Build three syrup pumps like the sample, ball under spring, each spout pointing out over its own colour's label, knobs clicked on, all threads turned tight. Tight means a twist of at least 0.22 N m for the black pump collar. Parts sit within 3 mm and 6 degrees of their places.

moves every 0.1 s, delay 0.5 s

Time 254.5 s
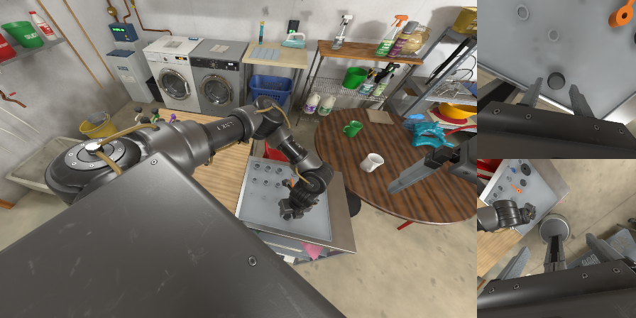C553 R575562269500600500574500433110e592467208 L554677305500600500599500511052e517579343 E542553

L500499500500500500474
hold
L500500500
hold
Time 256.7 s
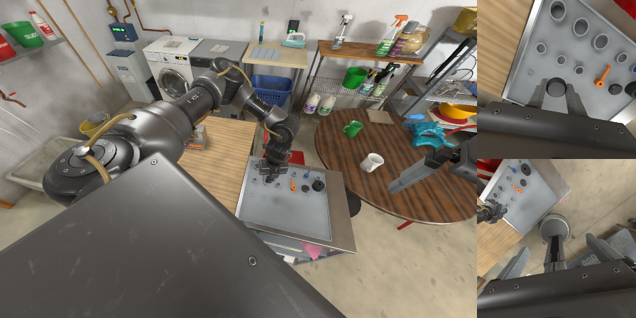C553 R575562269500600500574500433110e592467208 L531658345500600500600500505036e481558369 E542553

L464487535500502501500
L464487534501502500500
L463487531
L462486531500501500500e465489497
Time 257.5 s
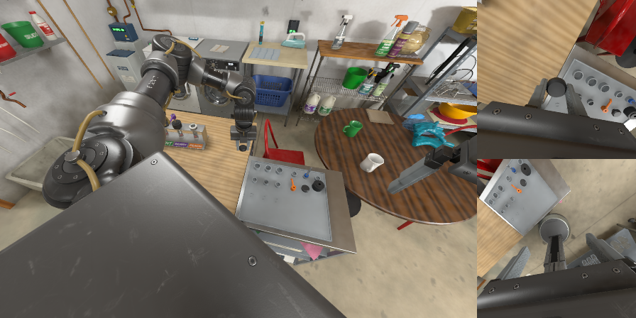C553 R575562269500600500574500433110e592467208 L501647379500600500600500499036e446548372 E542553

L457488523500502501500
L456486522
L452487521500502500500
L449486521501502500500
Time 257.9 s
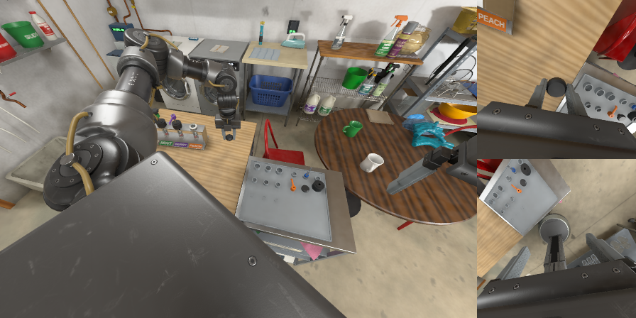C553 R575562269500600500574500433110e592468209 L484642391500600500600500497036e432545370 E542553

L447486520501502500500
L447486519500502501500
L444485519500502501500
L443485518500502501500e484496491
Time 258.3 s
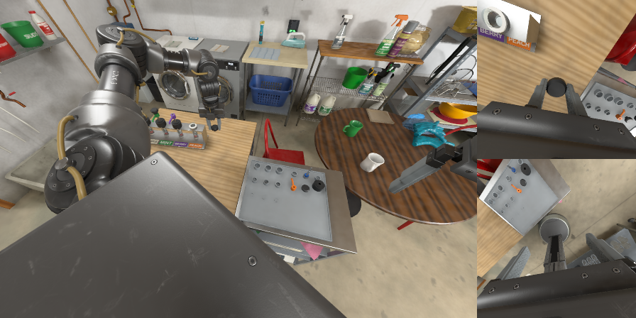C553 R575561269500600500574500433110e592467208 L466635401500600500600500494036e420543366 E542553

L443486517500502501500
L447487516500502501500
L454492513500502501500
L465497510
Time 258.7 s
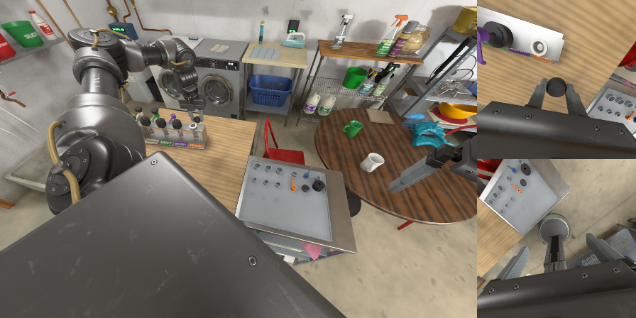C553 R575561269500600500574500433110e592467208 L443629410500600500600500491036e410543361 E542553

L479504506
L490509503
L497508501
L500505501
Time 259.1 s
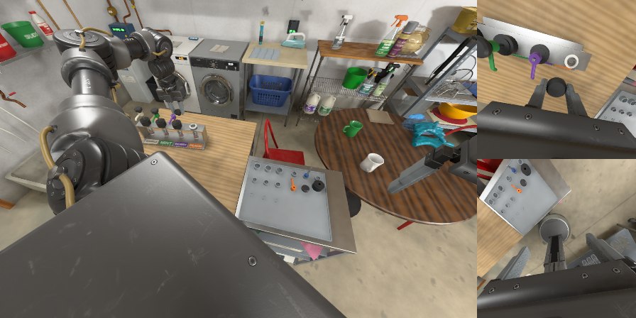C553 R575562269500600500574500433110e592467208 L420624417501600500599499488036e407542359 E542553

hold
hold
hold
hold
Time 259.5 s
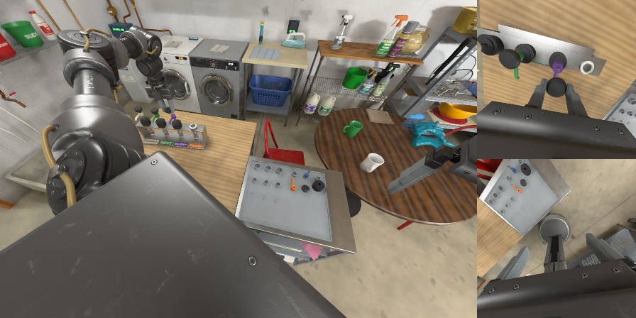C553 R575562269500600500574500433110e592467208 L412626419500600499599500487036e408544360 E542553

hold
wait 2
L501502507
L502503513
L502503514
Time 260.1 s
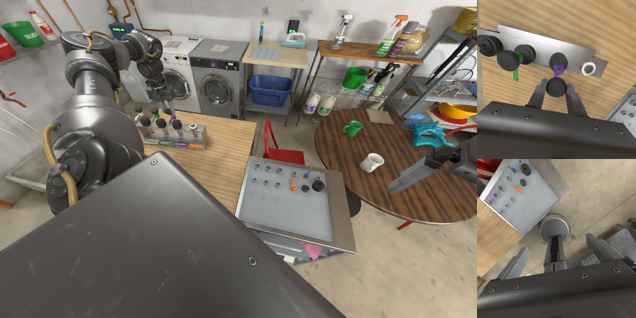C553 R575562269500600500574500433110e592467208 L412627419500600500599500487036e408544360 E542553

L502503510
L501503505501500500500
L499503501
L499504499
L499505499
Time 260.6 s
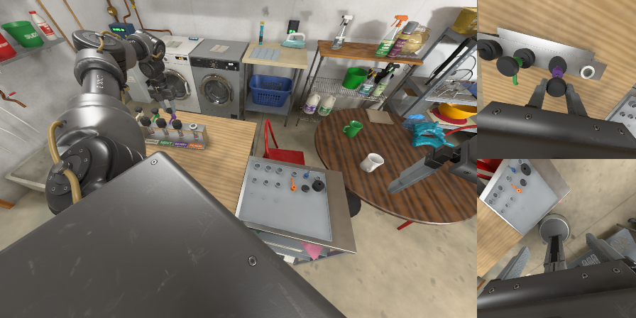C553 R575562269500600500574500433110e592467208 L412628423500600499599500487036e415544364 E542553

L500505500
L501505500
L501503500
hold
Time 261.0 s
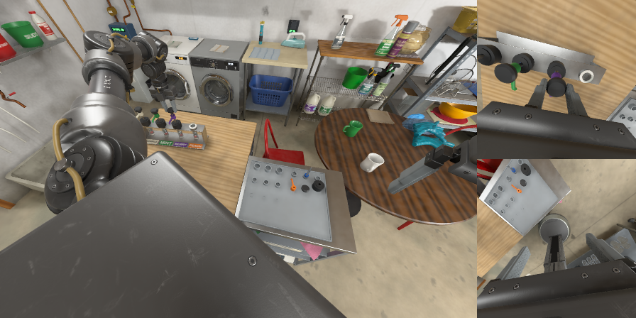C553 R575562269500600500574500433110e592467208 L413630424500600500599500487036e416546364 E542553

hold
hold
hold
L500500501
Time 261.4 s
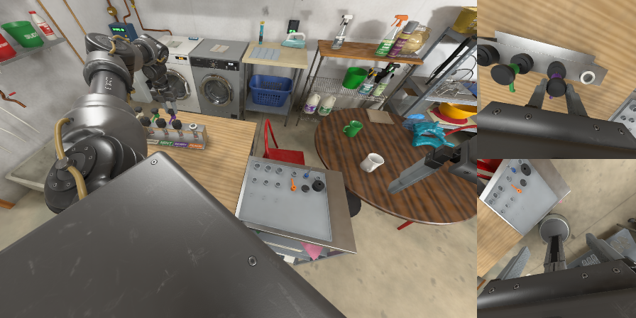C553 R575562269500600500574500433110e592467208 L413632424500600500599500487036e416546364 E542553

L500502502
L501513501
L501520500
L499512500
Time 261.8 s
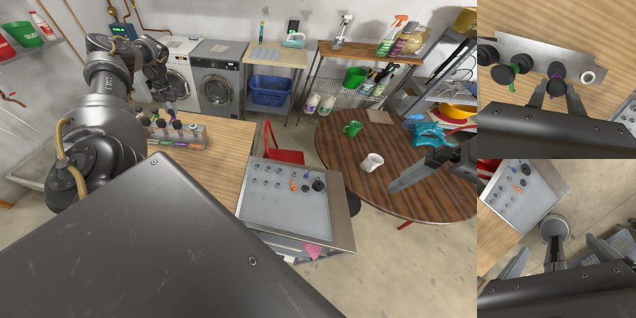C553 R575562269500600500574500433110e592467208 L413632424500600500599500487036e416546364 E542553

L498502501
L499499503
L499497502
L500495500
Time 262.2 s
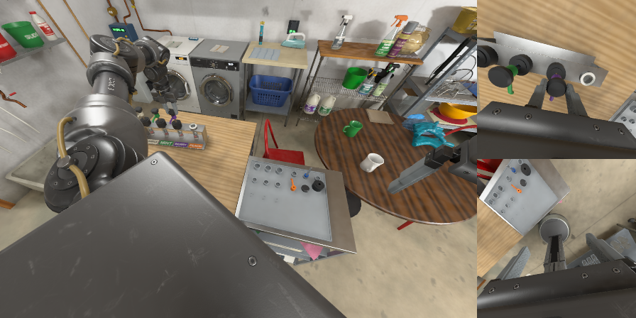C553 R575562269500600500574500433110e591467210 L413633426499600501599501487036e417548366 E542553

L500494499
L500495500
L500498500
L500500501
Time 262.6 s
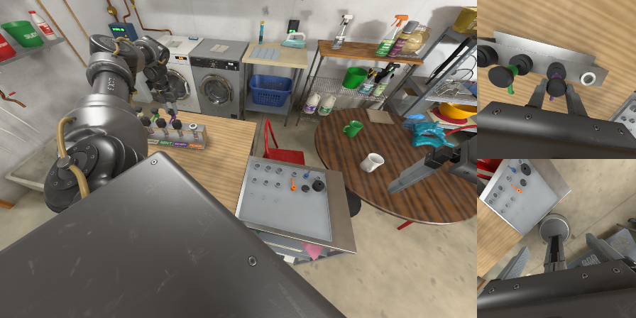C553 R575562269500600500574500433110e592467207 L413633424500600499599499487036e418547364 E542553

hold
hold
hold
L500500499499499500500
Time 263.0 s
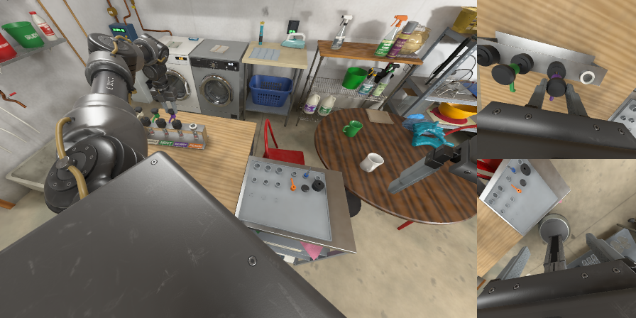C553 R575562269500600500574500433110e592467209 L412631425500600501599500487036e417547365 E542553

L500502498498498500500
L500504499498498501500
L499505499
hold
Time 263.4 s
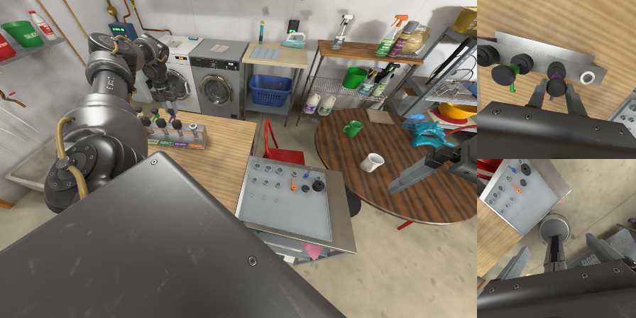C553 R575562269500600500574500433110e592467208 L413631425500600500599500487036e417546365 E542553

L500500498500500500517
hold
L499500498499500500500
hold
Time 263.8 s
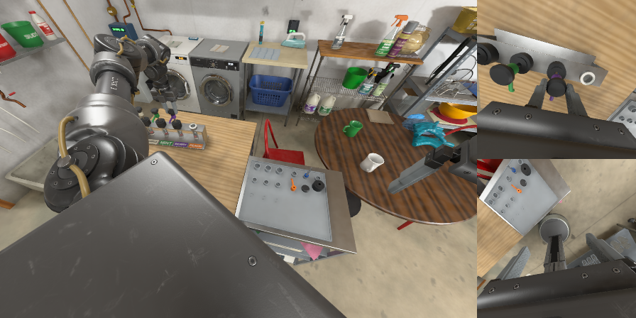C553 R575562269500600500574500433110e592467208 L413633424499600498599500490036e420548366 E542553

L501500500
hold
hold
hold
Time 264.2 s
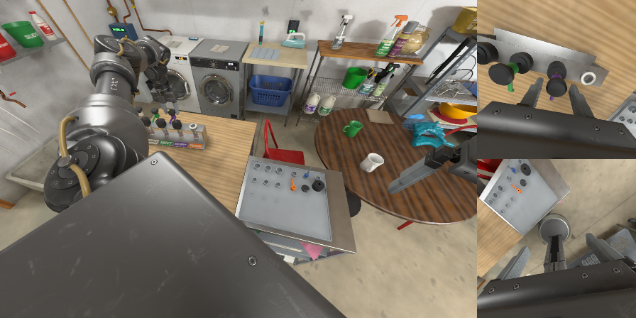C553 R575562269500600500574500433110e592467208 L412633424500600498599500490053e419548366 E542553

hold
hold
L500500500
L500499500
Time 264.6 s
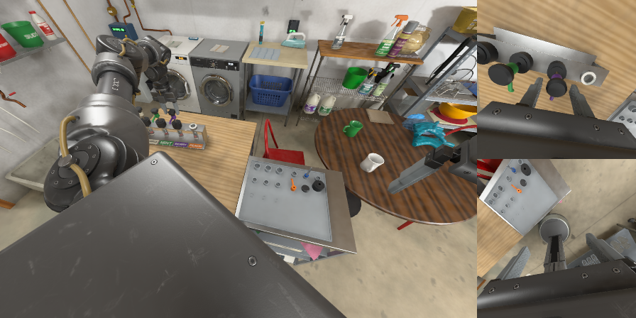C553 R575562269500600500574500433110e592467208 L412633424500600498599500490053e420548366 E542553

L500493500
L500487500
L500479500
L500476499
L501479499
L501487499
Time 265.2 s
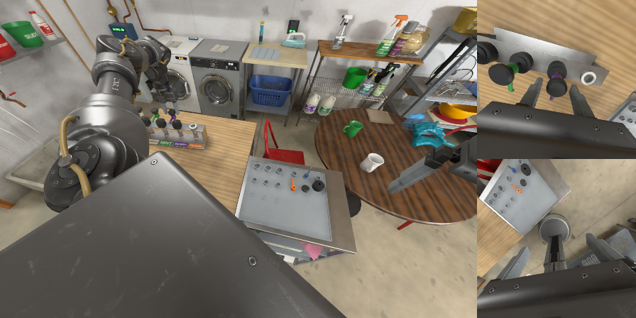C553 R575562269500600500574500433110e592467208 L412633424500600498599500490053e420547366 E542553

L500494500
hold
hold
L500500499
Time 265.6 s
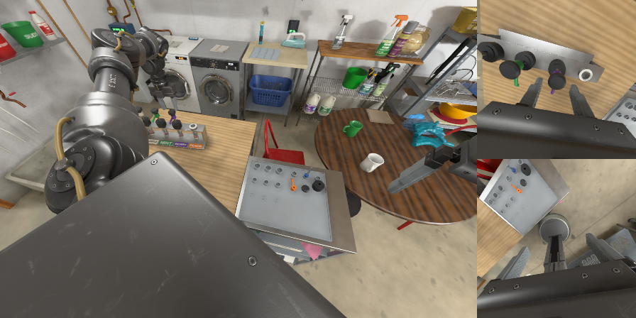C553 R575562269500600500574500433110e592467208 L412624424500600498599500490053e420543366 E542553

hold
hold
B499500500
B492500500
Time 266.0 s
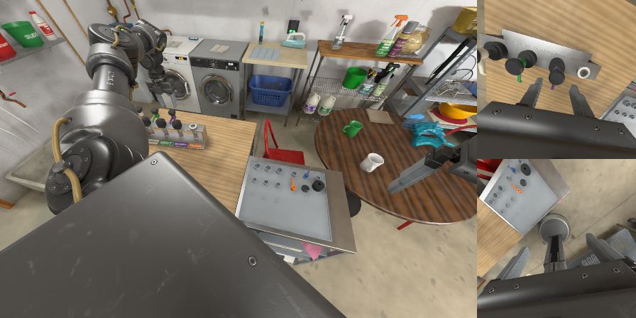C553 R575562269500600500574500433110e592467208 L412622424499600498599500489053e420542366 E542553

B478500500
B462500500
B451500500
B444500501
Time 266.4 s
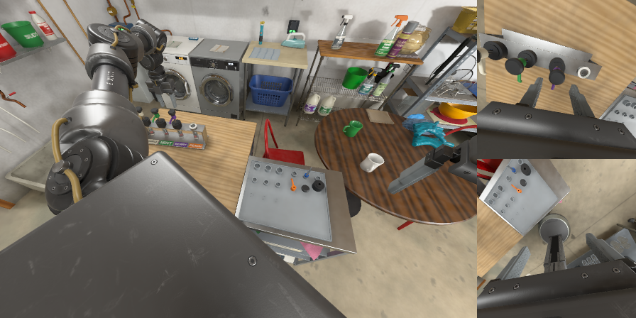C553 R575562269500600500574500433110e592467208 L412622424500600498599500490053e420542366 E542553

B443500501
B447500501
B456500500
B470500500
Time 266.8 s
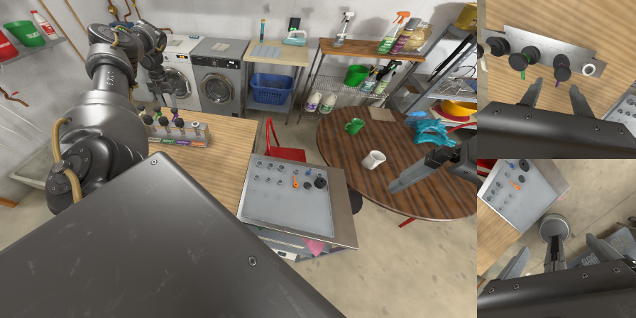C553 R575562269499600499574500433110e588467204 L412622423499600497599501490053e416542361 E542553

B486500500
B497500493
B501500478
L504500503 B501500460
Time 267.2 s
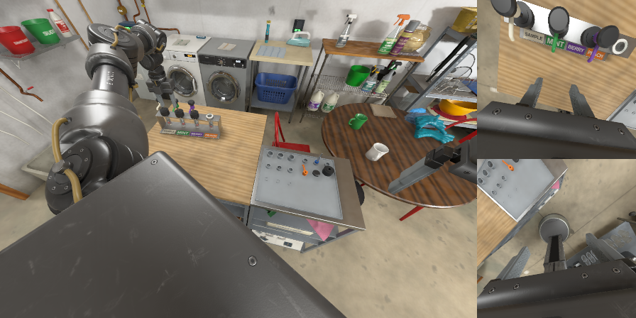C553 R576561269500600501574500433110e592467208 L413621425500600498599500490053e420542366 E542553

R503500498 L504499500 B500500446
B499500438
L501497497 B500500434
B500500436
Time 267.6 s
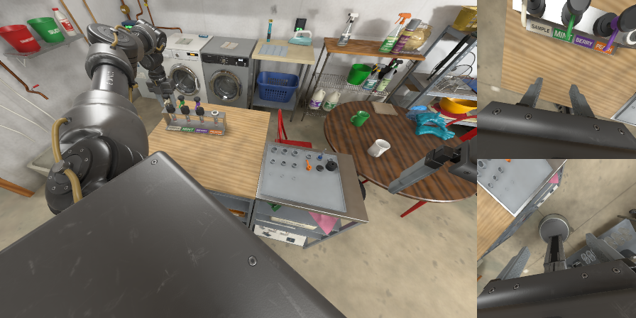C553 R575561269500600500574500433110e592467207 L413622424500600498599500490053e422542367 E542553

B500500444
B500500456
R498500501 L498501500 B500500471
B501500488
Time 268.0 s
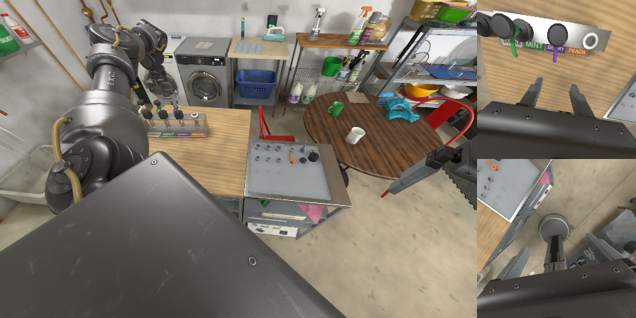C553 R576562269500600500574500433110e591467205 L413622424500600498599500489053e424542368 E542553

L496499498 B509500499
R498499500 L497500499 B522500502
R501501504 B536500501
B547500501
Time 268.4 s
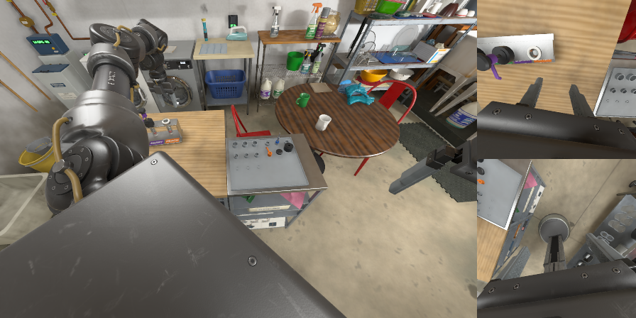C553 R575562269500600500574500433110e591467207 L413622424499600498599501489053e421542366 E542553

B555500501
B561500501
B561500501
B557500501
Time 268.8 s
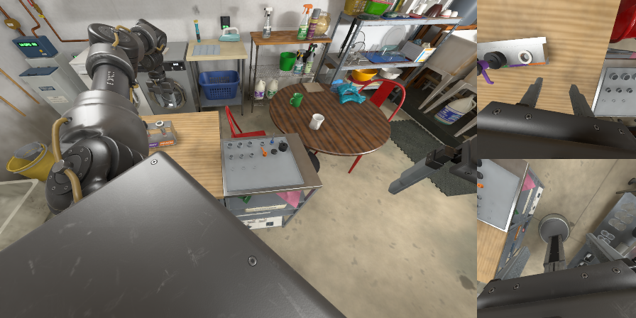C553 R576561269501600501574500433110e595467212 L413621425500600498599500490053e424542370 E542553

B550500501
B541500501
B528500501
B515500500
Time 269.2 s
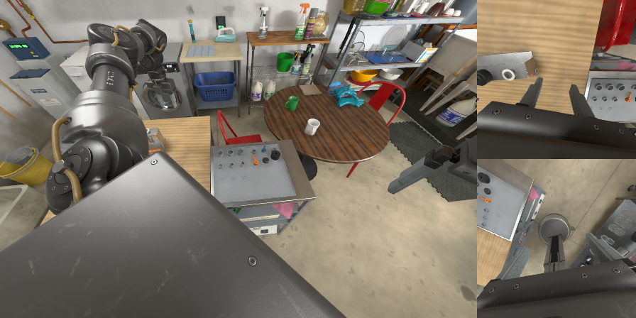C553 R575562269500600500574500433110e593467210 L412622424499600498599500489053e421542367 E542553

B504500506
B499500519
L495498496 B499500537
R497499500 B500500551
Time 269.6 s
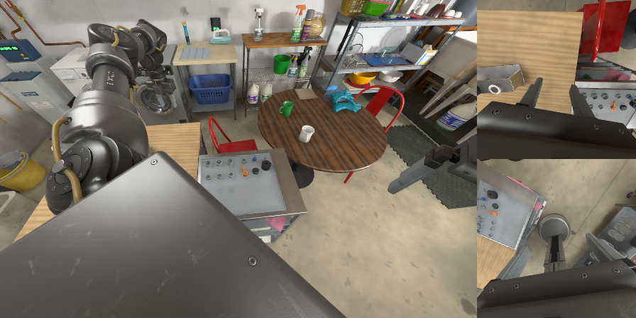C553 R575562269500600500574500433110e592467208 L412622424499600497599500490053e420542365 E542553

L498503502 B500500562
B500500566
R500500501 L499500500 B500500566
B500500560
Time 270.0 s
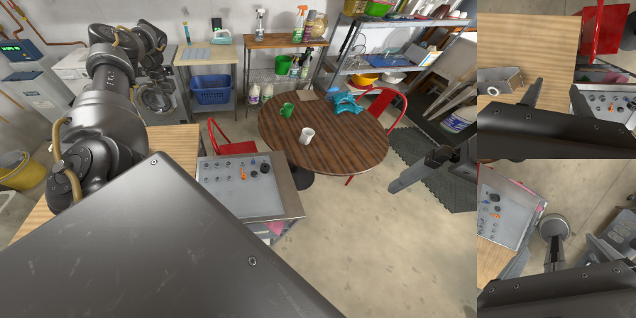C553 R575562269500600500574500433110e592467211 L412621424499600498599501490053e417542365 E542553

B500500549
L502498499 B500500535
B500500517
R504501500 L505500501
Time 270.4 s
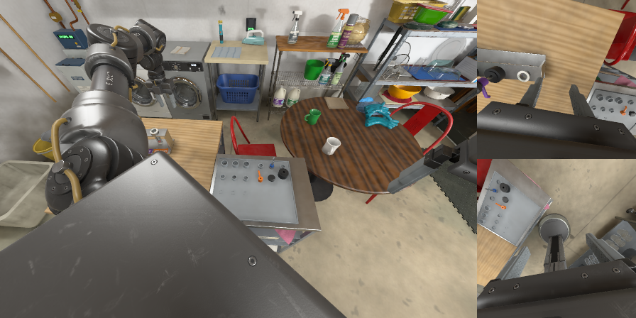C553 R575562269500600500574500433110e592467210 L412622423499600497599500490053e416542363 E542553

hold
L502499499
hold
hold
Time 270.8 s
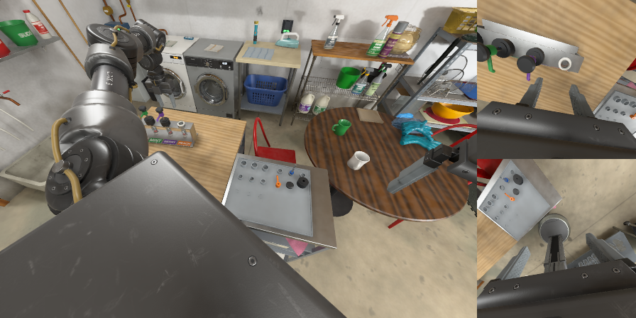C553 R575561269500600500574500433110e593467209 L412622424500600498599500490053e420542366 E542553

hold
hold
hold
hold
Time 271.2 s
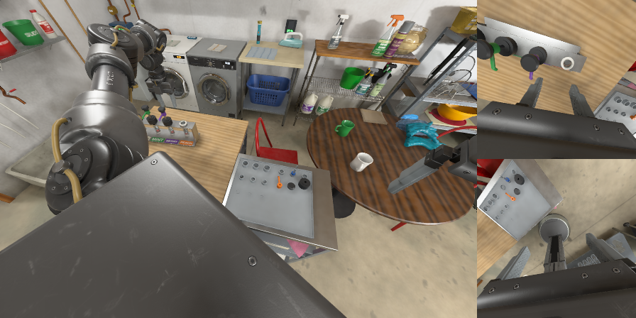C553 R575562269500600500574500433110e591467208 L412622424499600498599500490053e419542366 E542553

hold
L507496497500500500473
L518494495
L537498491
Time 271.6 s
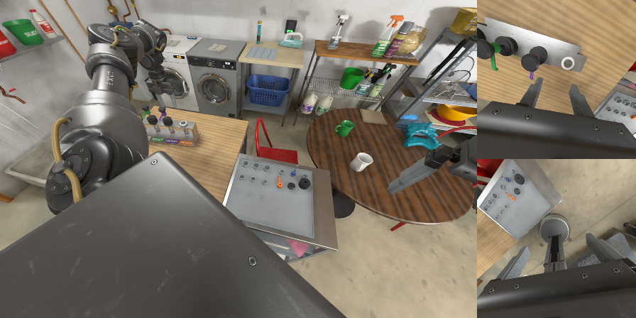C553 R575562269500600500574500433110e592467208 L413622424500600498599500490053e420542365 E542553

L553503487
L561506484
L565508483
L565510482500501499500
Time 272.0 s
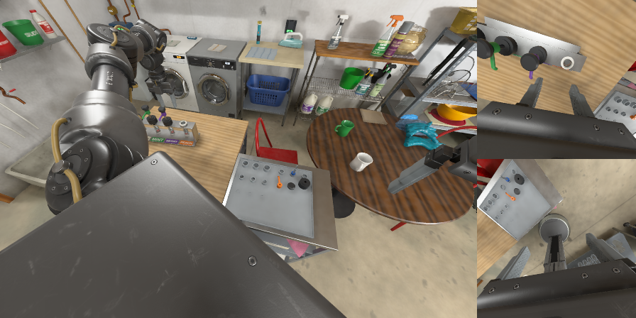C553 R575562269500600500574500433110e592467208 L415621423500600498599500490043e418541365 E542553

L564510482e518499507
L564510481e525498509
L564510480500500500500e530499510
L563510479
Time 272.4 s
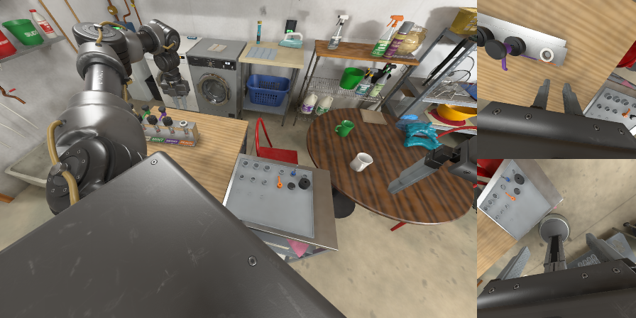C553 R575562269500600500574500433110e592467209 L436622418499600498599501490026e417541365 E542553

L564510478
L563510477500501499500
L562510476
L560510476
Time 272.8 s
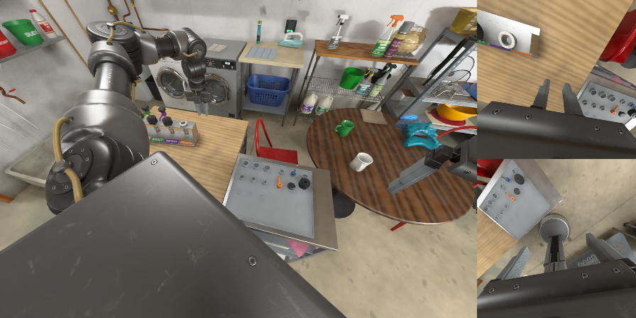C553 R575562269500600500574500433110e592467208 L463626410499600498599500489026e427541368 E542553

L560510474e547504503
L560510474e550503500
L561510473
L560509472501500500500
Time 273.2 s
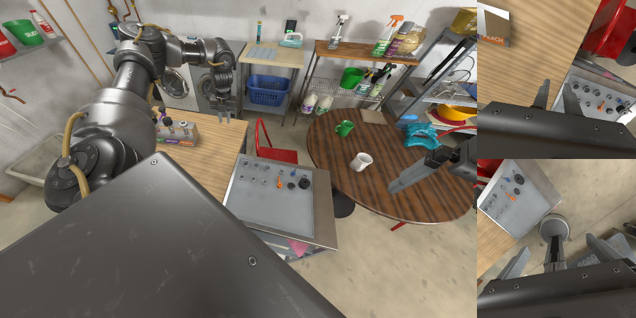C553 R575562269500600500574500433110e592467208 L490631401499600499599501488026e444542372 E542553

L560509470
L558510470
L557511470500501499500
L558513469
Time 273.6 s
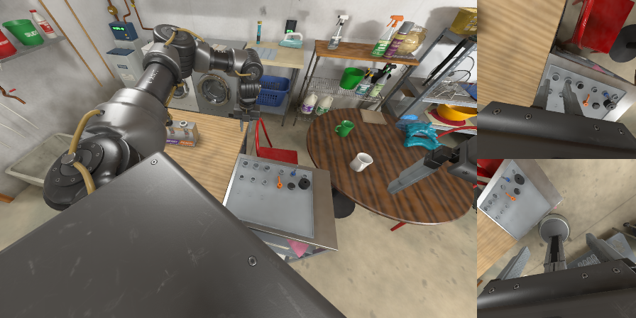C553 R575562269500600500574500433110e592467208 L515635390499600499599500488026e465544372 E542553

L556515469
L551518471
L545520475
L535522480
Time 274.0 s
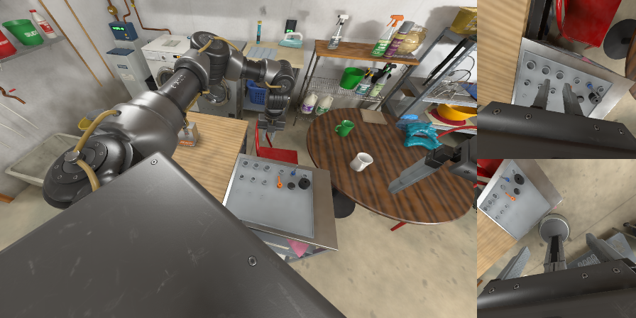C553 R575562269500600500574500433110e592467208 L540639378499600500599501488026e488549367 E542553

L525523485
L514522492501500500500
L506519497
L501513500
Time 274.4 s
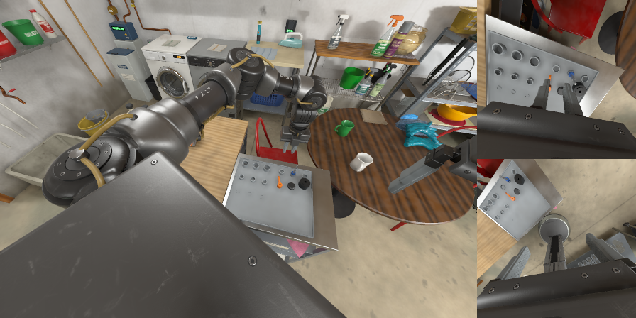C553 R575562269500600500574500433110e591467208 L562646365500600499599500487026e509556355 E542553

L500507500
L500502500
hold
hold
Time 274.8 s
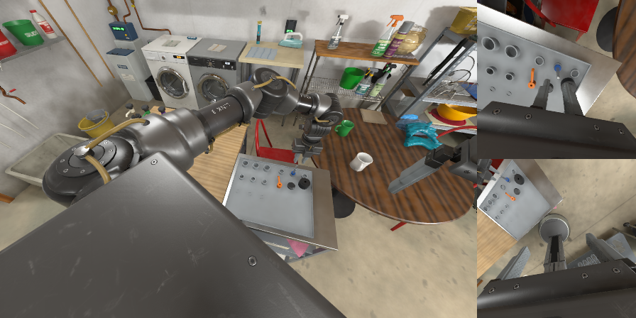C553 R575562269500600500574500433110e591467208 L572655360499600500599501487026e518563347 E542553

L500508503
L500517504
L500526503
L500529501
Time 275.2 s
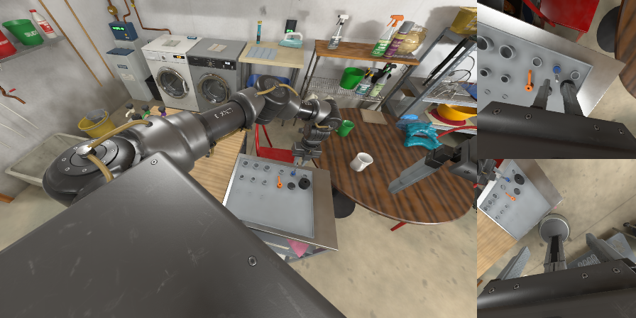C553 R575562269500600500574500433110e592467208 L572658360500600500599500487026e518564347 E542553

L500526500
L500518500
L500509500
L500503500
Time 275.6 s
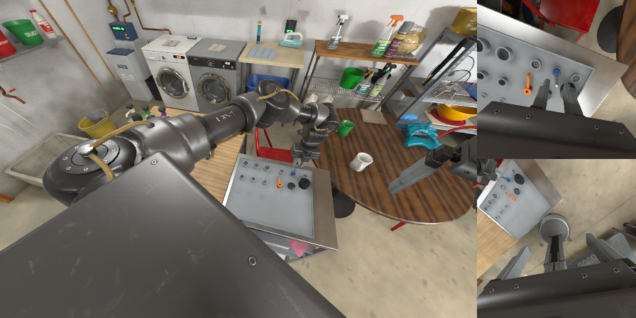C553 R575562269500600500574500433110e592467208 L572664361500600500599500487026e520569344 E542553

hold
L500500500500500500481
hold
hold
